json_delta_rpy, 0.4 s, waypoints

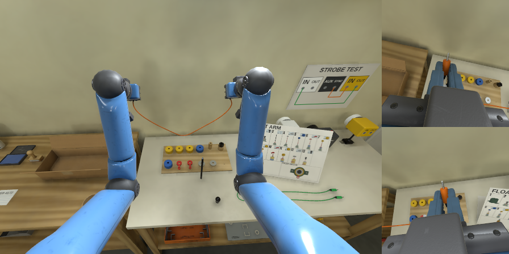R 684 -196 495, 77 5 -64, 6 -100 -1, 12. L 685 199 496, 77 5 -64, 6 -100 0, 12. Base. Camera 115 -4 841, 74 -4 -67, -5 -100 0

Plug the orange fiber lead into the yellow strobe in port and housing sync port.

{"right": {"position": {"x": 9.2, "y": -4.4, "z": 11.7}, "rotation": {"roll": 0.0, "pitch": -2.0, "yaw": -3.3}, "grip": 0.00}, "left": {"position": {"x": 9.6, "y": 1.3, "z": 12.3}, "rotation": {"roll": 0.0, "pitch": -1.6, "yaw": -3.3}, "grip": 0.00}, "base": {"forward": 0.1, "left": 0.0, "turn_left": 0.0}}
